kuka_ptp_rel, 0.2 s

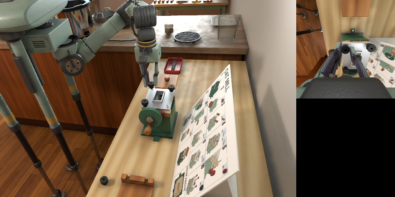R joints -34 116 73 102 -120 -100 -157, 632 -178 178, 0 0 -100, 99 -13 0, 23. Torso joints 619. Base. Camera 750 -908 645, -15 79 -60, 99 12 -9

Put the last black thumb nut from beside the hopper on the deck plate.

PTP_REL {A1 -0.02, A2 -0.39, A3 0.39, A4 0.52, A5 0.41, A6 0.45, A7 -0.18}
GRIP(14.8)
